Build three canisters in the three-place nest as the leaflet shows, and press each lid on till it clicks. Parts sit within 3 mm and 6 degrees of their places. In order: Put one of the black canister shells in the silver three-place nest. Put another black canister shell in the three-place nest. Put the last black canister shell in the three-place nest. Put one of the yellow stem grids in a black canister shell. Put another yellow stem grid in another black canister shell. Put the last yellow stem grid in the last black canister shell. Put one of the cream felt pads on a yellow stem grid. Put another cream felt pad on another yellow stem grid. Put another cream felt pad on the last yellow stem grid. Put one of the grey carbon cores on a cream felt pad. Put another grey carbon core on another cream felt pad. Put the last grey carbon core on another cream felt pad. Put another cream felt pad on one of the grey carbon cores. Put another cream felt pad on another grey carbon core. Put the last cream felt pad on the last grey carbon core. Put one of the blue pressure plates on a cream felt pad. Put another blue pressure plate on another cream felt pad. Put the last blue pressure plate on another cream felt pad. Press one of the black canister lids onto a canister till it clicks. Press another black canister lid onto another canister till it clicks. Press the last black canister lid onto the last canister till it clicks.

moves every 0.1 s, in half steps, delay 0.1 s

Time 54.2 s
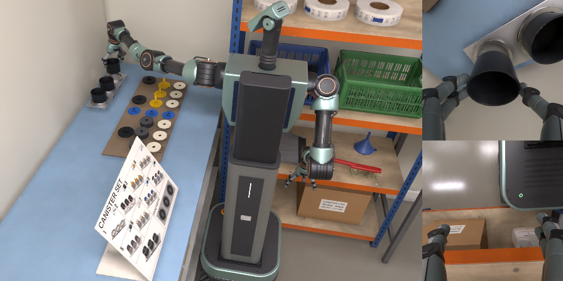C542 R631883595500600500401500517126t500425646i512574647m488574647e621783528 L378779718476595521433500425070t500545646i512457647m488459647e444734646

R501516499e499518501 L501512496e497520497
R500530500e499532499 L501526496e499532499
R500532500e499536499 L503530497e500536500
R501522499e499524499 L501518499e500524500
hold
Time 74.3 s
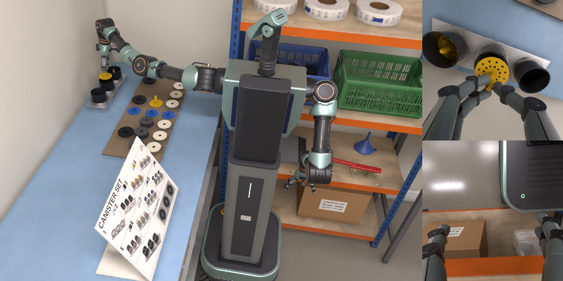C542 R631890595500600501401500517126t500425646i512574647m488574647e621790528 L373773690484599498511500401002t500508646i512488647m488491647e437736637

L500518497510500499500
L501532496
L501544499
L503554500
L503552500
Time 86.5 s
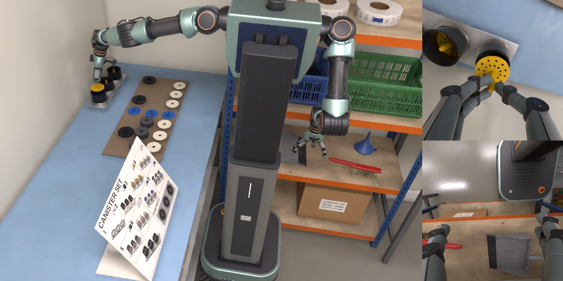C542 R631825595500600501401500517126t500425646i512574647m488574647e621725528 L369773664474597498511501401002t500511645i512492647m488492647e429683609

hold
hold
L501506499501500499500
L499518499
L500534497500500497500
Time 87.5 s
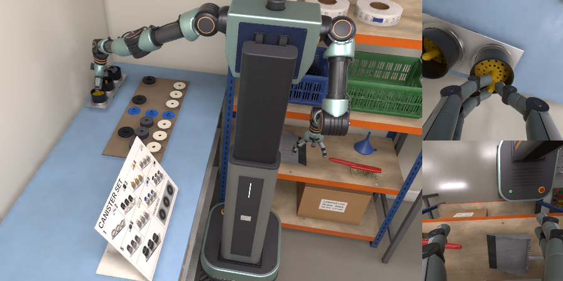C542 R631825595500600501401500517126t500425646i512574647m488574647e621725528 L368786664476597498511501401002t500511645i512492647m488492647e436697615

L504516499t500499500m500501500
Lt500501500i500499500m500499500
Lt500502500i500498500m500498500
Lt500504500i500496500m500496500
Lt500504500i500495500m500496500
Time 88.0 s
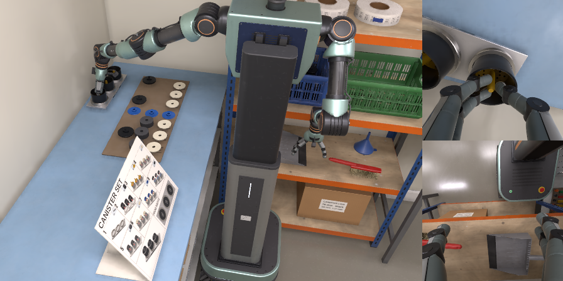C542 R631825595500600501401500517126t500425646i512574647m488574647e621725528 L369791664476597498511501401005t500512646i512491647m488491647e439700620

L501496499t500502500
Lm500498500
Li500497500
hold
hold
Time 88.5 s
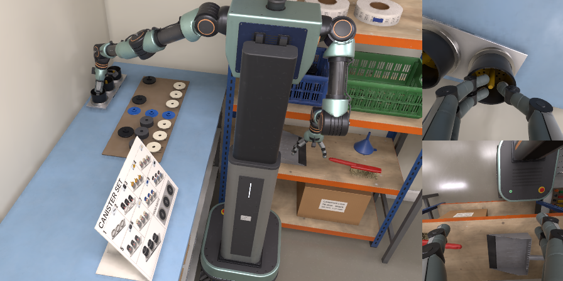C542 R631825595500600501401500517126t500425646i512574647m488574647e621725528 L369790664476597498511501401012t500515646i512487647m488487647e439700620

L501482499
L503466500t500503500i500494500m500495500
L514456497501498501500t500512500i500487500m500487500
L534458498500496500500t500520500i500481500m500479500
L562474495500494497500t500525500i500476500m500474500
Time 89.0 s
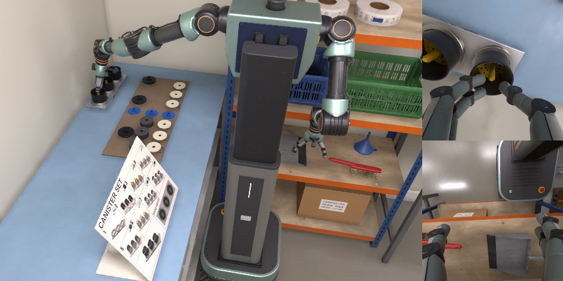C542 R631825595500600500401500517126t500425646i512574647m488574647e621725528 L370784664475597498512501401026t500522646i512478647m488480647e435696613

L582490496500490497500t500522500i500479500m500478500
L598500495500488497500
L605504496500486497500m500493499
L609506495499486496500
L609506495497486494500
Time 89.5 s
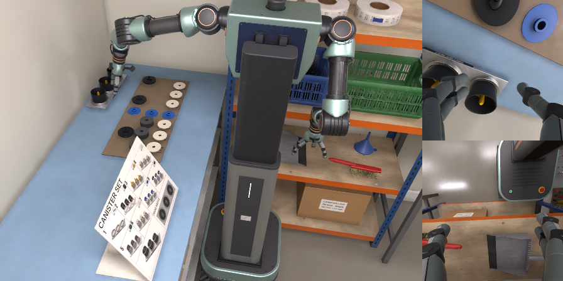C542 R631825595500600501401500517126t500425646i512574647m488574647e621725528 L393783663476597495522501402075t500546646i512455647m488455647e427679605

L606506495499486496500
L606508495501486499500
L608510493503486500500
L608510493501486499500
L606510495501486499500
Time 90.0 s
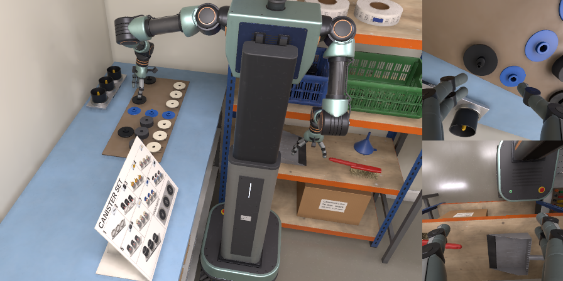C542 R631825595500600501401500517126t500425646i512574647m488574647e621725528 L419786662479597493533500406076t500547646i512455647m488454647e427678604

L608512496501486499500
L605514496500488500500
L602514496499488499500
L598514498500488497500
L584514497500488500500
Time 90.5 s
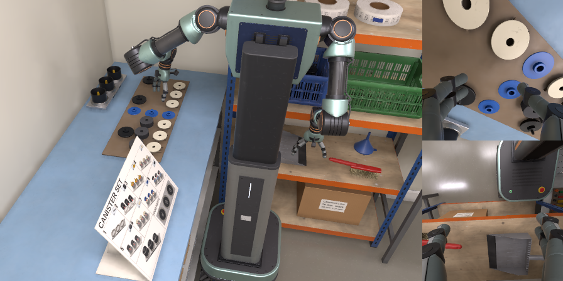C542 R631825595500600501401500517126t500425646i512574647m488574647e621725528 L449790661481598490545500411076t500547646i512455647m488454647e437704595

L565514496500492500500
L550514497500494500500
L528510498
hold
L501500499
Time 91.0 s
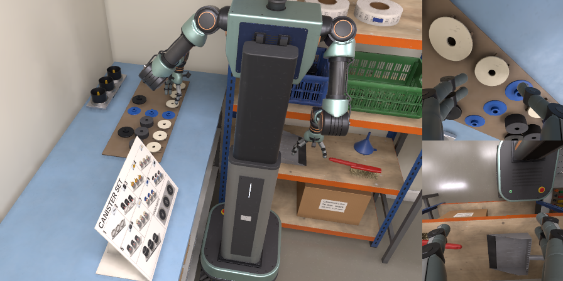C542 R631825595500600501401500517126t500425646i512574647m488574647e621725528 L462793661482598489550500414076t500547646i512455647m488454647e451720592

hold
hold
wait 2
L499500499
hold
hold
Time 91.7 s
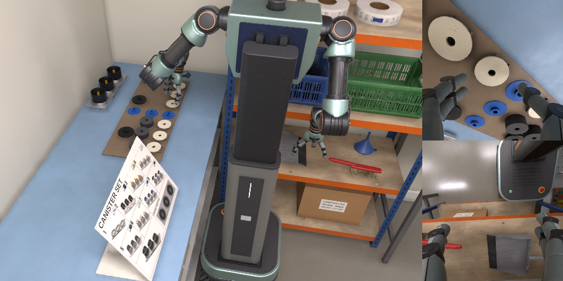C542 R631825595500600501401500517126t500425646i512574647m488574647e621725528 L462793661482598489550500414076t500547646i512455647m488454647e451720592

hold
L503512500
L503524500t500496500i500504500m500504500
L503532500i500505500m500505500
L503534500m500505500
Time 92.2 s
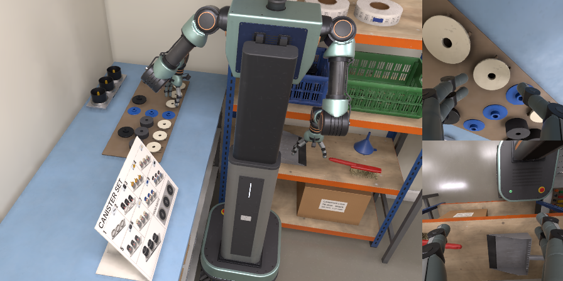C542 R631825595500600501401500517126t500425646i512574647m488574647e621725528 L462797660482598489550500414073t500545646i512456647m488456646e453722592

L501528501t500496500i500505500m500505500
L500516500t500496500i500505500m500505500
L501506499t500496500i500505500m500505500
Lt500495500i500505500m500505500
Lt500500499i500501500m500505500
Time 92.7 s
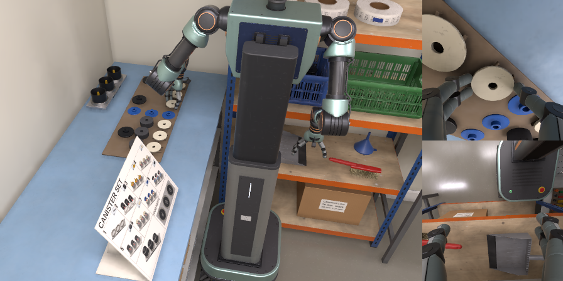C542 R631825595500600501401500517126t500425646i512574647m488574647e621724528 L462802661482598490550500414061t500540646i512462647m488462647e458725592

hold
Lt500497500i500502500m500502500
L500500497t500496500m500501500
L500498497
L493486498
L483474500500502500500t500498500m500502500
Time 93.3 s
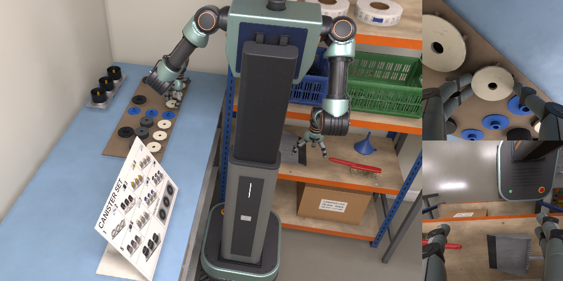C542 R631825595500600501401500517126t500425646i512574647m488574647e621725528 L462802661482598490550500414061t500540646i512462647m488462647e458725591

L460468502500506500500
L436470503500510500500
L412470504500512500500
L398470504501514499500
L391468505500516497500
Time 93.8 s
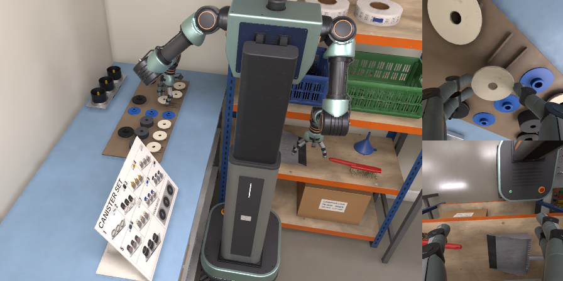C542 R631825595500600501401500517126t500425646i512574647m488574647e621725528 L449795661481598491545500411061t500540646i512462647m488462647e444712593

L392470504499516499500
L391472505500518500500
L391472505500518500500
L394472505500516500500
L390472506500516500500
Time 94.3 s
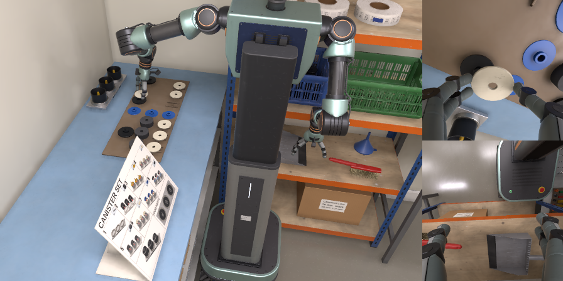C542 R631825595500600501401500517126t500425646i512574647m488574647e621725528 L423789662481598493532500405061t500540646i512462647m488462647e429685601

L390476504500516500500
L392476504501516501500
L388476505503518503500
L392478504500518503500
L402484502500516503500
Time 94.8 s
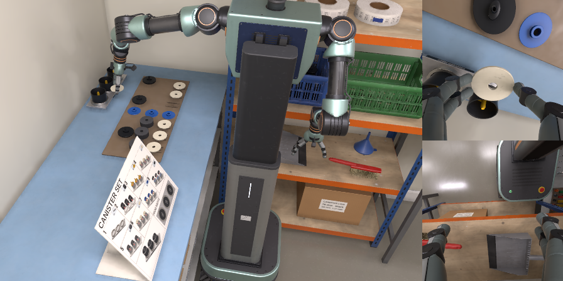C542 R631825595500600501401500517126t500425646i512574647m488574647e621724528 L390782664480598497516500401061t500540646i512462647m488462647e427678606

L416488503501514501500
L434494500499510501500
L456500501499508501500
L479502501
hold
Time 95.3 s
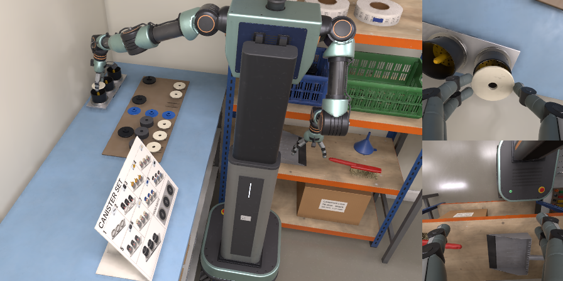C542 R631825595500600501401500517126t500425646i512574647m488574647e621725528 L369780664480598499505500400061t500540646i512462647m488462647e433692613

hold
hold
hold
hold
L504496499
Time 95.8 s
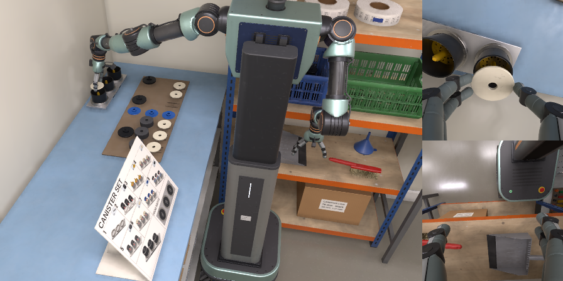C542 R631825595500600501401500517126t500425646i512574647m488574647e621725528 L368780665479598499504500400061t500540646i512462647m488462647e434693614

L504496499
hold
hold
L501506499
L499516499
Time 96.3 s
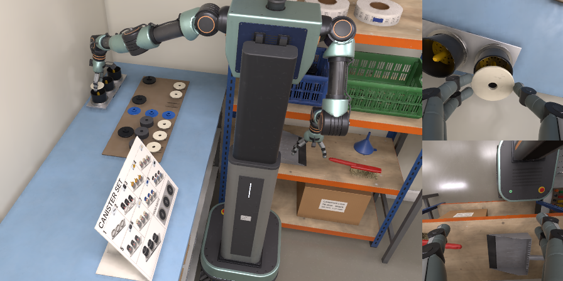C542 R631825595500600501401500517126t500425646i512574647m488574647e621725528 L369780665479598499504500400061t500540646i512462647m488462647e433693613

L499522499
L501522499
L504518499
L504512499t500498500
Lt500499500i500501500m500501500
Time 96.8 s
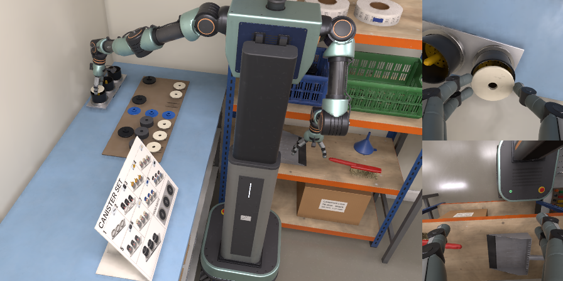C542 R631825595500600501401500517126t500425646i512574647m488574647e621725528 L368786664480598499504500400061t500540646i512462647m488462647e437697618

Lt500501500i500499500m500499500
Lt500502500i500497500m500497500
Lt500504500i500496500m500496500
Lt500505500i500495500m500495500
Lt500505500i500494500m500494500
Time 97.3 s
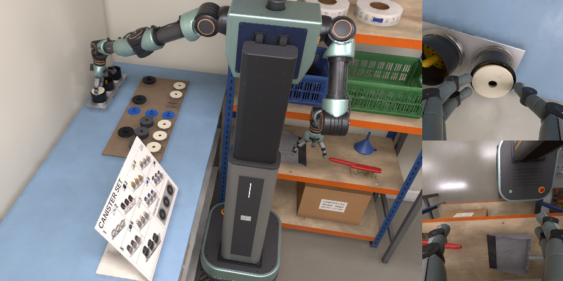C542 R631825595500600501401500517126t500425646i512574647m488574647e621725528 L368786664479598499504500400065t500542646i512460647m488460647e438698619

Lt500504500m500495500
hold
hold
hold
hold
L513490502500498500500
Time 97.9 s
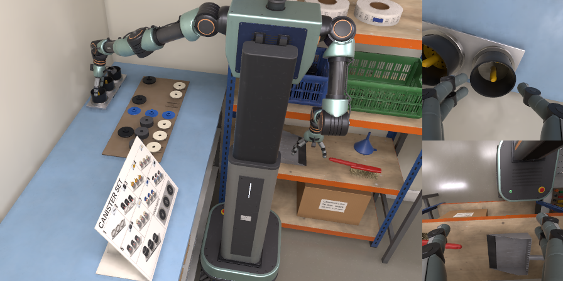C542 R631825595500600501401500517126t500425646i512574647m488574647e621725528 L368786664479598499504500400076t500547646i512454647m488454647e438698619

L525482506
L549482508500496503500
L573488510500492503500
L597496506501488501500
L607498502501486501500
